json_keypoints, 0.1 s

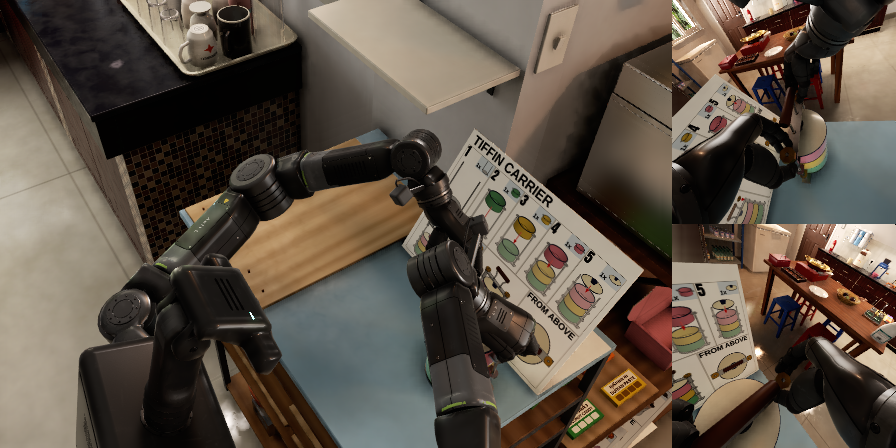R 613 -63 199, 23 18 -96, 60 -80 0, 22, tips 14 28 124, 24 63 126, 6 67 126, -10 43 56, -22 41 51. L 594 79 197, -23 -18 -96, -60 80 0, 23, tips 17 -28 125, 25 -66 126, 5 -66 125, -10 -43 56, -22 -42 50. Base. Camera 111 -484 1088, 30 62 -73, 90 -43 1
{"right": {"points": [584.8, -84.7, 313.5, 600.4, -46.5, 198.9, 625.5, -79.9, 198.8], "thumb": [14.2, 28.3, 124.1], "index": [24.3, 62.8, 125.6], "middle": [6.3, 67.2, 126.0], "ring": [-10.1, 42.6, 55.9], "little": [-21.8, 41.5, 51.3]}, "left": {"points": [621.9, 101.0, 311.5, 581.0, 96.7, 196.8, 606.9, 62.3, 196.9], "thumb": [16.7, -27.6, 124.7], "index": [24.5, -65.5, 126.2], "middle": [5.2, -65.7, 124.8], "ring": [-10.1, -43.2, 55.7], "little": [-22.0, -41.6, 50.4]}, "base": [0.0, 0.0, 0.000]}

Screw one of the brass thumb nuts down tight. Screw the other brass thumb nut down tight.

{"right": {"points": [593.4, -92.4, 313.4, 591.1, -49.1, 198.7, 633.2, -76.0, 198.6], "thumb": [14.2, 23.3, 124.1], "index": [24.3, 70.8, 125.6], "middle": [6.3, 72.2, 126.0], "ring": [-10.1, 41.6, 57.9], "little": [-21.8, 41.5, 53.3]}, "left": {"points": [611.4, 110.2, 311.4, 571.2, 95.0, 196.5, 614.5, 67.4, 196.5], "thumb": [16.7, -22.6, 123.7], "index": [24.5, -72.5, 125.2], "middle": [6.2, -71.8, 124.8], "ring": [-10.1, -42.1, 57.7], "little": [-22.0, -40.6, 51.4]}, "base": [0.1, -0.1, 0.000]}
